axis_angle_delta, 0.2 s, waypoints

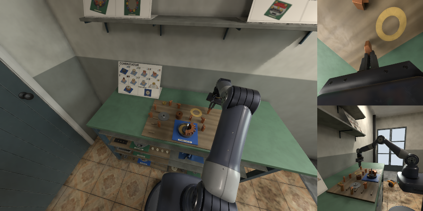R 667 -109 75, 1 1 -100, 35 94 1, 5. Base. Camera 21 170 690, 68 15 -72, 22 -98 0

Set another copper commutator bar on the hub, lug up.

position: -2.3 2.2 2.9; gripper: 0.0
